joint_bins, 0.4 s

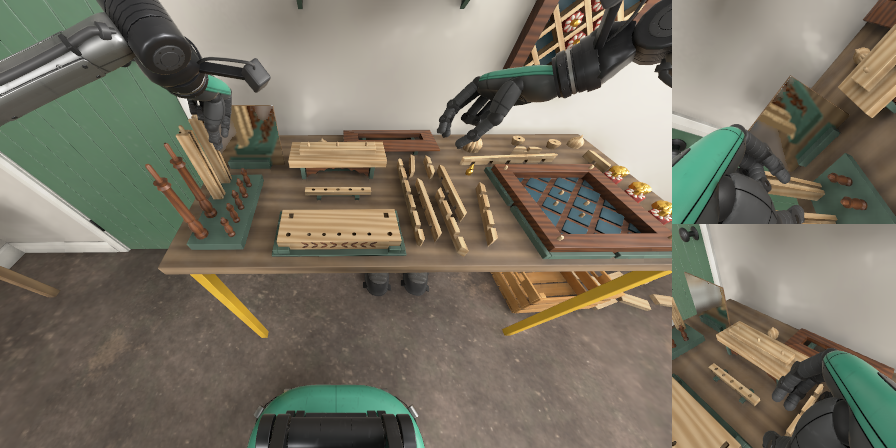R joints 76 65 -45 98 -75 68 -161, 555 -210 210, -20 53 -82, 94 34 0, 28, tips 15 25 124, 24 68 126, 6 68 125, -10 41 66, -22 39 60. L joints 99 53 -72 110 51 -90 46, 588 224 186, 6 27 -96, -100 0 -6, 13, tips 15 -27 124, 15 -66 125, 6 -44 74, -10 -41 66, -21 -39 60. Torso joints 167. Base. Head 0 38. Camera 182 0 421, 62 0 -78, 0 -100 0

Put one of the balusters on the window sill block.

127 128 128 128 128 128 128 74 128 128 128 128 128 128 128 128 128 128 128 128 128 128 128 113 120 113 105 111 156 130 36 128 128 128 128 128 128 128 128 128 128 128 128 128 128 128 129 128 128 128 128 128
